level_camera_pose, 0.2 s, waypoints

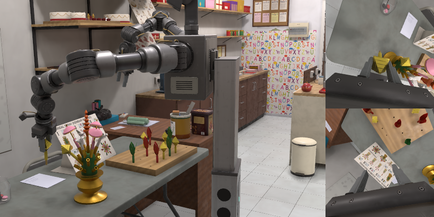R -246 270 2226, -23 94 23, 52 32 -79, 68. L -491 445 1530, -12 93 35, 30 -30 90, 37. Base. Camera 769, 0 19 98, 100 2 0
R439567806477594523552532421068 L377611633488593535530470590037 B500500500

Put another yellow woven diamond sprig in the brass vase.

R439567806477594524552533421068 L389610637487588547544463582000
